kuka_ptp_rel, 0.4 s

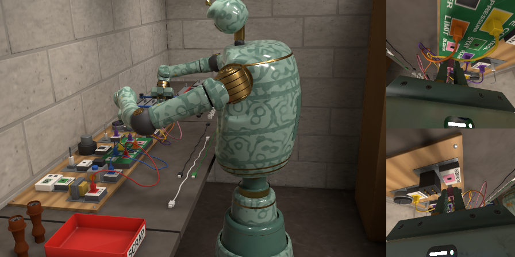R joints 78 64 -82 66 151 -95 -65, 499 -409 90, 1 57 -82, -100 2 1, 15. L joints 73 14 -73 81 104 -77 -10, 503 -74 98, 1 -57 -82, 100 -2 2, 15. Torso joints 364. Base. Camera -90 1532 641, 20 -93 -31, -98 -20 -4

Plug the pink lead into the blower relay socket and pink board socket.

R: PTP_REL {A1 -1.40, A2 -0.70, A3 0.16, A4 -1.24, A5 -0.35, A6 0.97, A7 -1.62}
R: GRIP(0.0)
L: PTP_REL {A1 -1.53, A2 -0.44, A3 -0.24, A4 -1.15, A5 -1.36, A6 1.20, A7 -1.52}
L: GRIP(0.0)
